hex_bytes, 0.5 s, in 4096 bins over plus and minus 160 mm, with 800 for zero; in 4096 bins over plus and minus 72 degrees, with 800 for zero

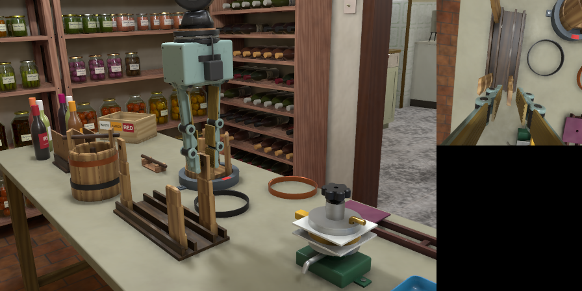R -42 276 847, 0 100 0, 79 0 61, 34. Base. Camera 1243, -1 28 96, 100 4 0

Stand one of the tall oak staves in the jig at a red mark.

8037FF8317FC7FE7FEFFF800800800
